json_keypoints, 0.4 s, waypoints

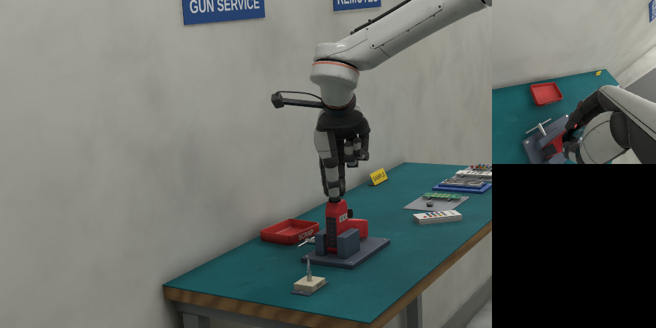R 582 0 931, -2 -1 -100, 52 -85 0, 19, tips 21 46 176, 33 86 177, 8 86 178, -14 60 80, -31 59 72. Base. Camera -253 1314 1305, 62 -76 -20, -78 -62 -7
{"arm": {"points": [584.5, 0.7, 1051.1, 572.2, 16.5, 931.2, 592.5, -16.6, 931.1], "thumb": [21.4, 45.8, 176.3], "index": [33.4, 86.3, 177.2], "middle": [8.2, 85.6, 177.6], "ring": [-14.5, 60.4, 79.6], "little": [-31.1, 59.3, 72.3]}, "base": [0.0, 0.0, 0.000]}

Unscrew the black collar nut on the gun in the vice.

{"arm": {"points": [582.3, -0.7, 1050.6, 570.4, 4.1, 930.7, 592.5, -4.9, 930.5], "thumb": [22.8, 73.0, 166.1], "index": [31.4, 74.7, 173.0], "middle": [8.2, 72.5, 171.5], "ring": [-14.8, 60.4, 79.7], "little": [-30.5, 59.0, 73.0]}, "base": [0.0, 0.1, 0.000]}
